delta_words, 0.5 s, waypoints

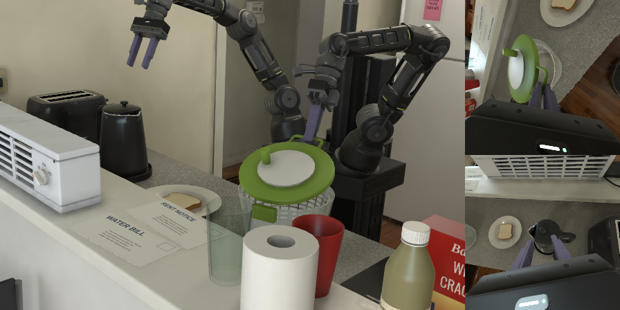R -281 332 1837, -26 84 -48, -89 -2 45, 44. L 217 448 1480, -25 84 -48, 39 54 75, 8. Camera 1591, 1 32 95, 100 -4 0

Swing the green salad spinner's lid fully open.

R right 0 L left 30 up 99 near 56 tipnear 8 tipleft 4 close 1
